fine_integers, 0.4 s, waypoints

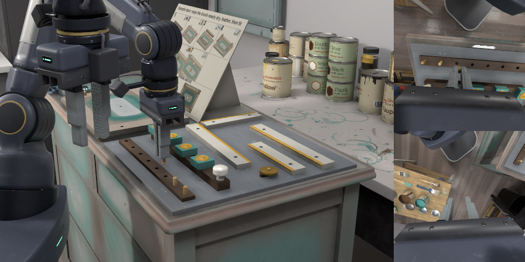R 353 -184 237, -1 0 -100, 50 86 0, 26. L 372 160 70, 0 0 -100, -58 81 0, 6. Base. Camera 587 -814 480, -14 93 -35, 99 14 -1
35324,-18450,23708,-8170,-30285,54,2623,37214,16050,7037,-9570,29897,19,634,0,0,0

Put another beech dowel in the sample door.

35290,-18433,23721,-8169,-30282,57,2623,27240,28004,8829,-9585,29921,25,34,-2,-13,-5
